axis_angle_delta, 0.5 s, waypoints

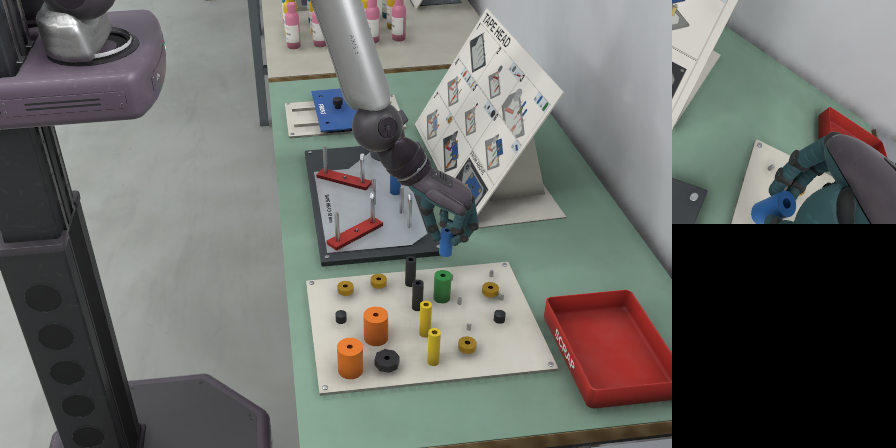R 598 -146 82, 0 -1 -100, 98 -21 0, 14, tips 15 32 124, 24 61 125, 6 61 125, -10 40 60, -21 40 54. Base. Camera 330 -1174 845, 7 82 -57, 99 -11 -3

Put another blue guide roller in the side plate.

position: -2.7 10.7 5.4; rotation: 0.01 0.01 1.00 24.8; gripper: 0.0; thumb: 0.1 1.1 -0.3; index: -0.1 -0.4 -0.1; middle: 0.0 -0.5 -0.2; ring: 0.0 0.1 -0.3; little: 0.0 0.2 -0.2
base: 0.0 0.0 0.0
